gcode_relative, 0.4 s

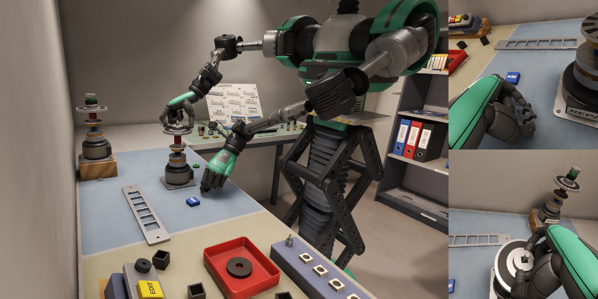R 525 -166 188, 14 31 -94, 90 -44 -1, 19, tips 17 23 107, 17 69 108, 6 45 62, -10 43 56, -22 42 51. L 458 -70 15, 22 -26 -94, -76 -65 0, 18, tips 15 -24 124, 15 -71 125, 7 -44 74, -10 -40 66, -22 -39 60. Base. Camera 798 660 408, -46 -83 -31, -88 47 5

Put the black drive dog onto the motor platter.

T1 G91 G1 X-0.2 Y-0.8 Z-8.5 A0.0 B0.0 C0.0 S3.8
T1 M100 (thumb) 1.5 0.1 0.0
T2 G91 G1 X0.0 Y0.0 Z0.0 A0.0 B0.0 C0.0 S19.9
T2 M100 (thumb) -0.5 0.9 0.3
